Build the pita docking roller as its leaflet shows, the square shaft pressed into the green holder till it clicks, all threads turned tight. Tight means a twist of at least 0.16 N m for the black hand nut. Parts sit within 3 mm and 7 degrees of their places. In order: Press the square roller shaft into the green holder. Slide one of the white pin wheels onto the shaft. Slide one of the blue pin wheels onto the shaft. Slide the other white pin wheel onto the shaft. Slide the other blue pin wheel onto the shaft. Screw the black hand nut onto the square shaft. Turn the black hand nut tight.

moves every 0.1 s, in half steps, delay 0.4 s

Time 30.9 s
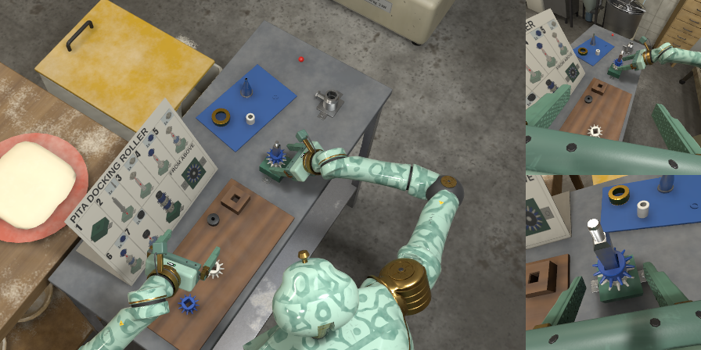C564 R512958479439568541555500583078e615914436 L460891394534550580593495463110e400909313

R440504397501488498500
R440502397500488500500
R440504397500488500503
R440504397500488500500
R441502400500488500500
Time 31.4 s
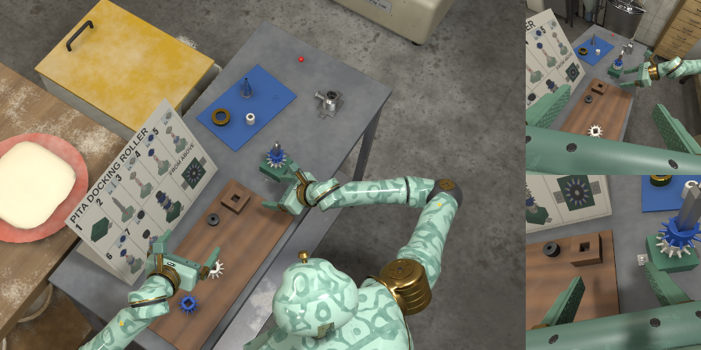C564 R503958455436568535548499588081e612918436 L460891394534550580593495463110e400909313

R442502398498488499500
R442504398498490499500
R443504401500490500500
R448502411500490500503
R459500429500492500500
